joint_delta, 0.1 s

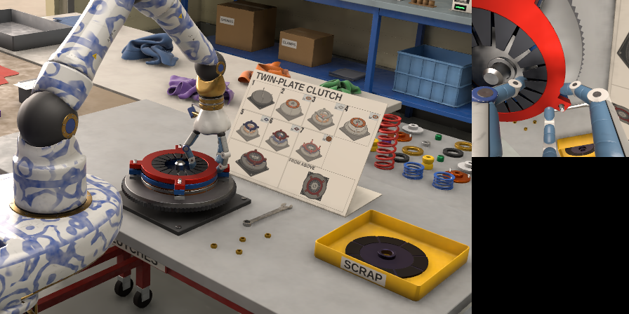R joints -15 40 -14 99 8 40 41, 554 15 103, 3 -7 -100, 73 -68 8, 51, tips 0 -49 146, 22 12 144, -25 12 145. Torso joints 594. Base. Camera -734 -1134 822, 71 60 -37, 66 -75 6

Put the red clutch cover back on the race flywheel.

R507502505495505509494485t500535489i486477488m514479490 B500500500
